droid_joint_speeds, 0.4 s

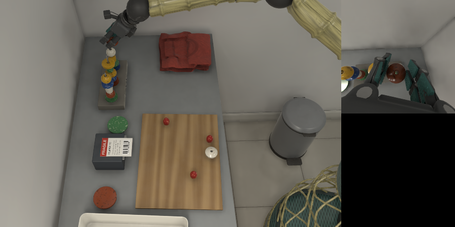R joints 116 28 49 56 -76 -49 36, 1108 -350 239, 60 -10 -79, -17 -99 0, 46. Torso joints 584. Base. Camera 688 596 1234, 10 -54 -84, -98 -18 -1

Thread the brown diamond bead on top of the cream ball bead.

[-0.11, -0.06, 0.06, -0.32, 0.13, -0.04, -0.25, 0.64, 0.000, 0.000, 0.000, 0.000]
